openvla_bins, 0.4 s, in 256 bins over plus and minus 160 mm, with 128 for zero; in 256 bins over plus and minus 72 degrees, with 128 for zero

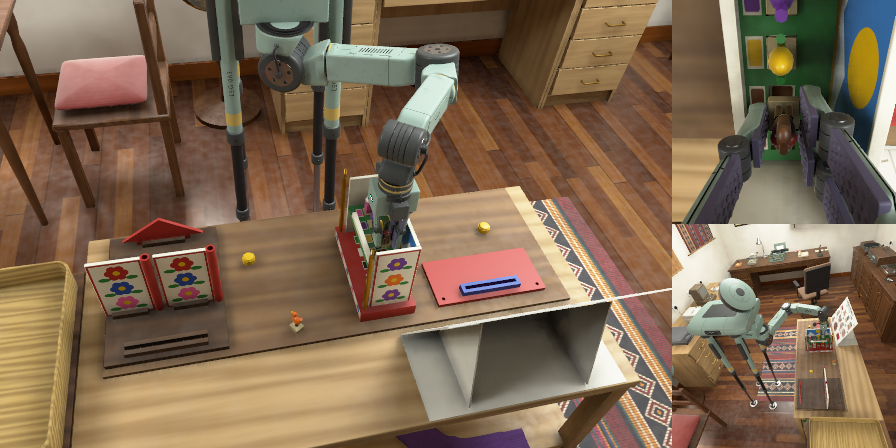R 102 27 1163, -5 67 74, 97 -13 18, 21. Base. Camera 1782, 5 -68 -74

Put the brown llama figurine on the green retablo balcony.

128 130 131 128 128 129 1 128 128 128
